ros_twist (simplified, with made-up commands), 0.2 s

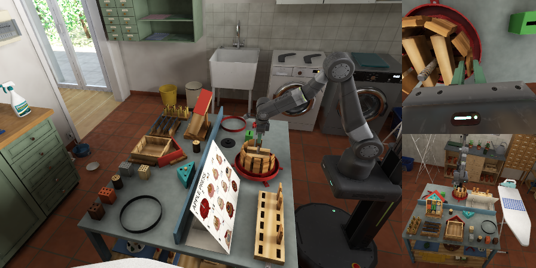R 543 -126 150, 0 0 -100, -14 -99 0, 18. Base. Camera 720 960 979, 12 -80 -59, -99 -12 -4

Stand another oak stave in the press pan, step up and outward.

twist: {linear: {x: 0.001, y: 0.000, z: 0.062}, angular: {x: 0.00, y: 0.00, z: 0.00}}
gripper: {position: 0.018}
cmd_vel: {linear: {x: 0.000, y: 0.000}, angular: {z: 0.00}}
